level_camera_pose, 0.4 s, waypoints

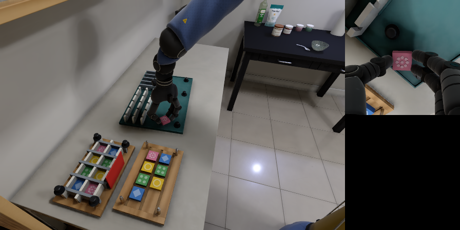R -18 576 571, 0 100 0, 84 0 54, 34, tips 0 -29 176, 15 27 178, -15 28 178. Base. Camera 623, 2 70 71, 100 -3 0
R495644393500600500584500554034t500500500i500500500m500500500 B500500500

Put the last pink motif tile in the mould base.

R494637357500600499598500521019t500509498i500493498m500493498
